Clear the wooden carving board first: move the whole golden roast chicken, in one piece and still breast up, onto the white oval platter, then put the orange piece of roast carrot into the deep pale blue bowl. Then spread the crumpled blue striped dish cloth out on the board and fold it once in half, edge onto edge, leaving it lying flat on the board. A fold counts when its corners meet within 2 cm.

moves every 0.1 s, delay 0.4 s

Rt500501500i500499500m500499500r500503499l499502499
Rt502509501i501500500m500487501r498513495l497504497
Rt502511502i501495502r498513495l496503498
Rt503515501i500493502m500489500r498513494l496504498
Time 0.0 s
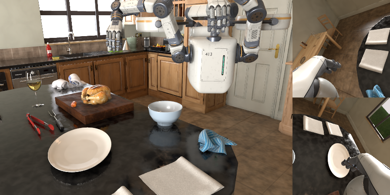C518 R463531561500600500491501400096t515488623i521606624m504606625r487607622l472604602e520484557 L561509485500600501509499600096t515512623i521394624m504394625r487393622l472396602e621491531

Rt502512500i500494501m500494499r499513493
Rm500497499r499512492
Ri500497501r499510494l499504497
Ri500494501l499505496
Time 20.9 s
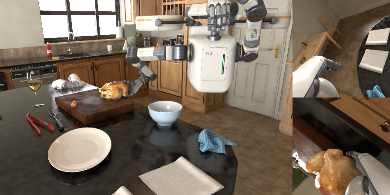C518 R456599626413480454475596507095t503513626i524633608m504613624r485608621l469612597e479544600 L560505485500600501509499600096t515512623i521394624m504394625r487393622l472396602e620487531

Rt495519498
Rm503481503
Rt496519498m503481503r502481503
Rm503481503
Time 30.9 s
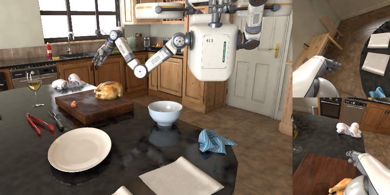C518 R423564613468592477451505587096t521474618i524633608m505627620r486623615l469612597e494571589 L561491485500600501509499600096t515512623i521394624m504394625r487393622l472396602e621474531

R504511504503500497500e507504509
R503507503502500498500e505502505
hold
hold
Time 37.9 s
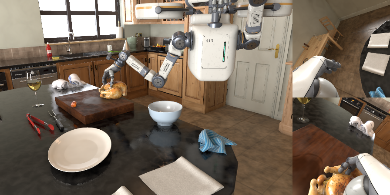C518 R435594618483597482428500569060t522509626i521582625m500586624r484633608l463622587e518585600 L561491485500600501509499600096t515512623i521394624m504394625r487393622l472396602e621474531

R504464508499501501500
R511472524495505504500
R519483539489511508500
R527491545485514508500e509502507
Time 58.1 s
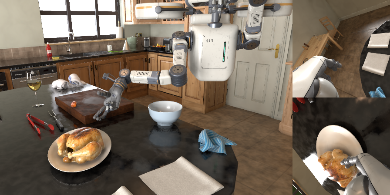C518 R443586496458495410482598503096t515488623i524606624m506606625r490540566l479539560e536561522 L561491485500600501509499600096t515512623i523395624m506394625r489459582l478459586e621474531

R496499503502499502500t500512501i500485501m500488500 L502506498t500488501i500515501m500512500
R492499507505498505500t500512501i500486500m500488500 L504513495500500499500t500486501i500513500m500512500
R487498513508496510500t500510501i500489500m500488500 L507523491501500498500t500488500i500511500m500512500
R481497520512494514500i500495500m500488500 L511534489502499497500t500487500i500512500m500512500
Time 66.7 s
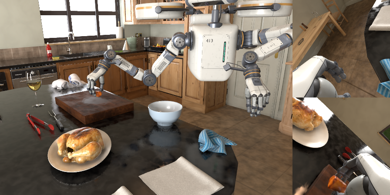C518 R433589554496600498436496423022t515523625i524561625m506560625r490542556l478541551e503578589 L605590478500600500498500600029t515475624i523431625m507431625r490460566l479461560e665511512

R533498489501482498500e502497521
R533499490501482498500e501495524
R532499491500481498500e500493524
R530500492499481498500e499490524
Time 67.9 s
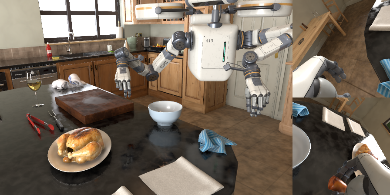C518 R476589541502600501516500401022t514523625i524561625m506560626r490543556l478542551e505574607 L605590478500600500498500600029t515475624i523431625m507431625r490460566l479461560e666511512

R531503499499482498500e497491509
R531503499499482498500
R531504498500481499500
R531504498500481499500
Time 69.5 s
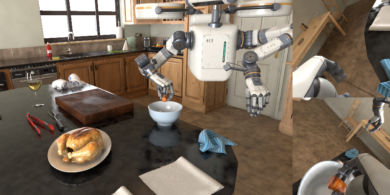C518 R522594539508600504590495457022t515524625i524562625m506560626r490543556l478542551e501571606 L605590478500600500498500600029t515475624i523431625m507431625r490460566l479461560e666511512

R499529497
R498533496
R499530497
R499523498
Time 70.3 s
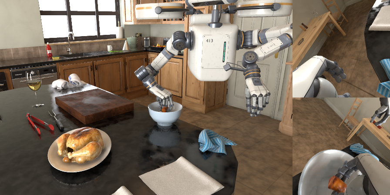C518 R521612538508600505590494456022t515524625i524562625m506560626r490543556l478542551e505574607 L605590478499600500498500600029t515475624i523431625m507431625r490460566l479461560e666511512

R500509500
R500503500
hold
Rt500512497m499491496
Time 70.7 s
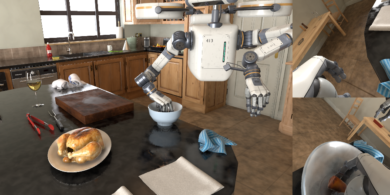C518 R521619538508600505590495456022t515524625i524562625m506560626r490543556l478542551e507575607 L605590478499600500498500600029t515475624i523431625m507431625r490460566l479461560e666511512

Rt500509498i499496499m500493497
Rt500503500i500499500m500498499
Rt500499500i500501500m500501500
Rt500497500i500504500m500503500
Rt500496500i500505500m500505500
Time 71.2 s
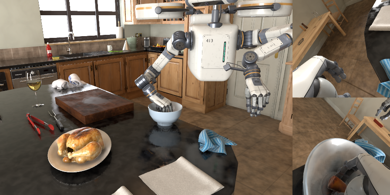C518 R521620538508600504590495456022t515523625i524562625m506560626r490543556l478542551e507575607 L605590478499600500498500600029t515475624i523431625m507431625r490460566l479461560e666511512

Rt500490499i500514500m500515499r500498504l501498503
Rt500493500i500512500m500514500r500499504l501497504
Rt500498500i500508500r500498507l500499504
Rt500503500l500499502
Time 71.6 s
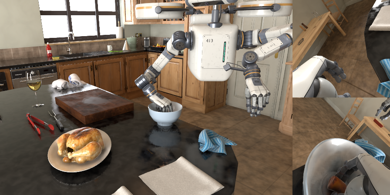C518 R521620538508600504590495456028t515521625i524564626m506562626r490543556l478542551e507575607 L605590478500600500498500600029t515475624i523431625m507431625r490460566l479461560e666511512

Rr500500504l500500502
Rr500500502
Rt500501500r500500502l501500502
Rr500500502
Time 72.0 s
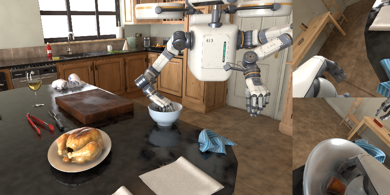C518 R521620538508600504590495456047t515515625i524576626m506576626r490540562l478540555e507575607 L605590478499600500498500600029t515475624i523431625m507431625r490460566l479461560e666511512

Rl501500502
Rr500500501
R500498500l500500502
R500490500
R500480500
R500469500
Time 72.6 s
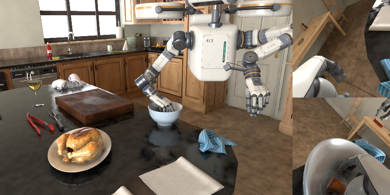C518 R521620538508600504590495456045t515517625i524576626m506577626r490541566l479540558e507575607 L605590478499600500498500600029t515475624i523431625m507431625r490460566l479461560e666511512

R501461499
R504457494500498500500
R508457488501496499500
R515460479501494498500
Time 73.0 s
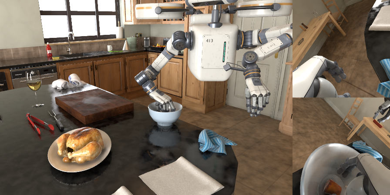C518 R521611538508600504590495456045t515517625i524576626m506577626r490541566l478540560e505574607 L605590478499600500498500600029t515475624i523431625m507431625r490460566l479461560e666511512

R521467471501493497500e477492453
R526480464500495499500e483494450
R530492459498498501500e492498451
R532500458497499502500e503503452
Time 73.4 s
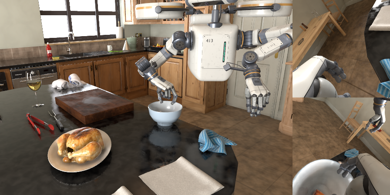C518 R525593532509599505592494461045t515517625i524576626m506577626r490541566l478540560e496570597 L605590478500600500498500600029t515475624i523431625m507431625r490460566l479461560e666511512

R534502457497500502500e512508452
R534503457497500501500e519510453
R534504457496500501500e524510454
R534506457496500502500
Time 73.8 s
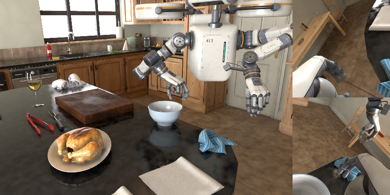C518 R537588515507600505594495466045t515517625i524576626m506577626r490541566l478540560e492569575 L605590478500600500498500600029t515475624i523431625m507431625r490460566l479461560e665511512

R534507457497500502500
R533510458498500502500
R531515460498499502500
R529520463
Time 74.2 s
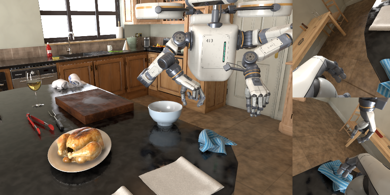C518 R553590495503600501594497466045t515517625i524576626m506577626r490541566l478540560e501572555 L605590478500600500498500600029t515475624i523431625m507431625r490460566l479461560e665511512

R527523465499499501500
R526525466500499502500
R524525469500498502500
R520522475
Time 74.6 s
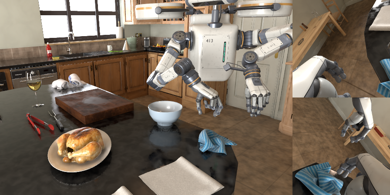C518 R564595480501600500594499467045t515517625i524576626m506577626r490541566l478540560e514571540 L605590478500600500498500600029t515475624i523431625m507431625r490460566l479461560e666511512

R515516482500499501500
R508509491
hold
hold
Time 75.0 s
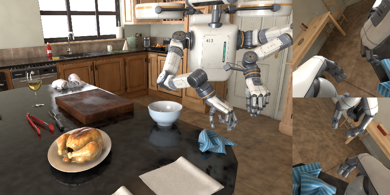C518 R574606466498600501595502469045t515517625i524576626m506577626r490541566l478540560e526568530 L605590478500600500498500600029t515475624i523431625m507431625r490460566l479461560e666511512

hold
R500510498t500505500i500494500m500494500
R500520496500499500500
R499526496500498500500t500505500i500494500m500494500
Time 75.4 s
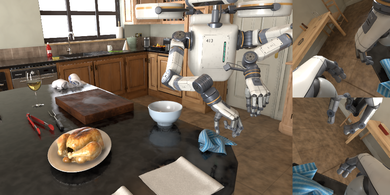C518 R575607464497600501595503469045t515517625i524576626m506577626r490541566l478540560e529567529 L605590478500600500498500600029t515475624i523431625m507431625r490460566l479461560e666511512

R499527496t500501500i500498500m500499500
R499526496500498500500t500506499i499496499m500497499r500500499l501500499
R500524497t500502500i500499500m500499500r500499500l501500500
R500519498t500504499i500498499m500497499
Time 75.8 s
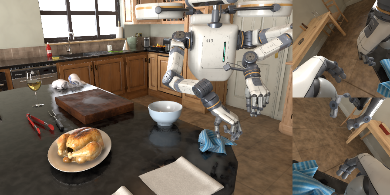C518 R575616463497600501596503471034t515522625i524570626m506570626r490541566l478540560e531568528 L605590478500600500498500600029t515475624i523431625m507431625r490460566l479461560e666511512

R500514499t500499500i500501500m500501500r500500501
Ri500501500
R499506501500500500500m500502501
Rt499499501i500503501
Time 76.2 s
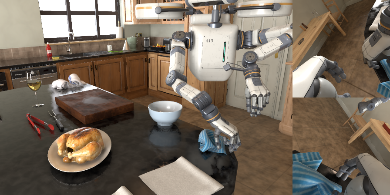C518 R575625462497600501596503472028t515525624i524567625m506568625r490540566l479539559e535568528 L605590478500600500498500600029t515475624i523431625m507431625r490460566l479461560e666511512

hold
Rt499503501i500497501m500496501
Rt499504500i500496500
Rt499505500i500495500m500495500
Rt499506500i500493500m500494500
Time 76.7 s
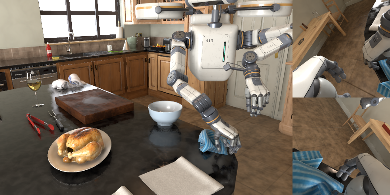C518 R575625461498600500596502472029t516525624i523568625m506569625r490540566l479540560e535568527 L605590478499600500498500600029t515475624i523431625m507431625r490460566l479461560e666511512

Rm500494500
Rt500506500i500494500m500494500
Rt500506499i500492499m500494499
Rt500506499i500492499m500494499
Rt500506500i500492499m500495500
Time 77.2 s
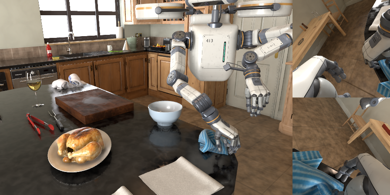C518 R575625461498600500596502472019t515528625i524563626m506563626r490540566l479540560e535568527 L605590478500600500498500600029t515475624i523431625m507431625r490460566l479461560e666511512

Ri500492499m500495500
R496507503t500504500i499492499m500495500
Rt500505500i499492499m500495500
Rt500505500i499493498m500495500
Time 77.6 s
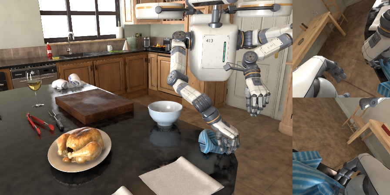C518 R575625461499600500596501472005t515536624i524557626m506555625r490540566l479540560e535568527 L605590478499600500498500600029t515475624i523431625m507431625r490460566l479461560e666511512

Rt500502499i499497499m500498499
Rt501511496i498493498m499494497r500500498l500500499
Rt502519493i496489496m499490495r500500497l500500497
Rt503524490i496487494m499487493
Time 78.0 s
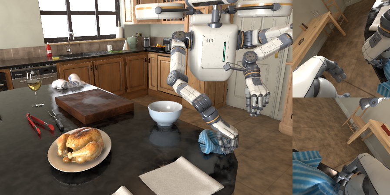C518 R575625461498600500596502472000t515538625i524551626m506551626r490540566l479540560e535568527 L605590478499600500498500600029t515475624i523431625m507431625r490460566l479461560e666511512

Ri496488495m499488494r500500497
Rr500500497l501501498
Ri494490496l501501498
Rr500500497l501501498
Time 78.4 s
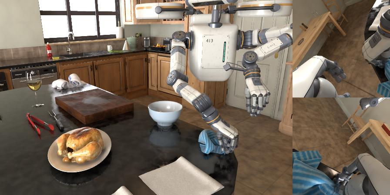C518 R575625461498600500596502472000t515539625i524549625m507551626r490540564l479540558e535568527 L605590478499600500498500600029t515475624i523431625m507431625r490460566l479461560e666511512

Rl500500498
Rr500501497l500500498
Ri497487495l500500498
R499505503r500501498l500501498
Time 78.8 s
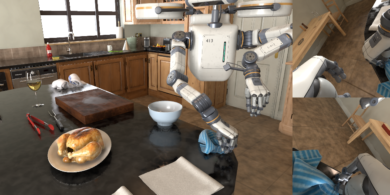C518 R575625461498600500596502472000t516540624i523550625m508549625r490540560l479541555e535568527 L605590478499600500498500600029t515475624i523431625m507431625r490460566l479461560e666511512

R499497503r500501498 L499501499
R498488502l500501498
R497478500r500501499 L498501499
R496473501r499501499 L497502500
R489471501500506499500 L493504500500499500500
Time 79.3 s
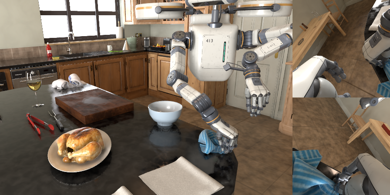C518 R575625461498600500596502472000t517540624i525549625m508549626r490541558l478541552e534568528 L605590478499600500498500600029t515475624i523431625m507431625r490460566l479461560e665511512

R481471501500512498500r500501499 L489507500500498500500
R474475502500515498500 L486509501500497500500
R469481503501516499500 L485510501500497500500
R466490504501516499500 L485511501500497500500
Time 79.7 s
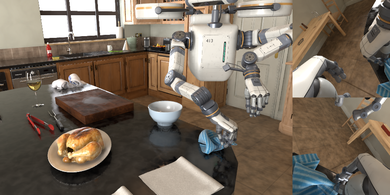C518 R572613462498600501595502469000t517540624i525549625m508549626r490542556l478542551e529568529 L603591477499600500497500600029t515475624i523431625m507431625r490460566l479461560e664512511

R465498504500516500500 L486510500500497500500e480505493
R464503504500515500500 L486510500500497500500
R464505504501515500500 L487510500500497500500
R465505504501515500500 L488510500500497500500
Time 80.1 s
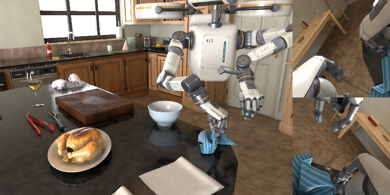C518 R561605463500600501587500450000t517540624i525549625m508549626r490543556l478542550e519570535 L598595478500600500493500600029t515475624i523431625m507431625r490460566l479461560e656515508

R466504504500515501500 L488510500500497500500
R470504504500513501500 L489509501
R477503503500510500500 L491506501500499500500
R488502502 L495503500
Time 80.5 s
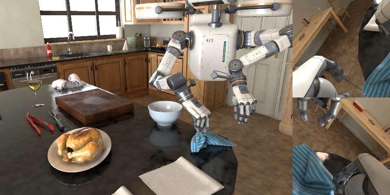C518 R544606465501600501571500429000t517540624i525549625m508549626r490543556l478542550e511572543 L591600478500600501488499599029t515475624i523431625m507431625r490460566l479461560e648518505

R496501501
hold
R500500499
hold
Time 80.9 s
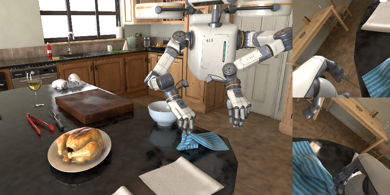C518 R534607466501600501560500420000t517540624i525550626m508549626r490543556l478542550e507572548 L587602478500600501486499599029t515475624i523431625m507431625r490460566l479461560e644521504

hold
hold
L499501499
L494507495
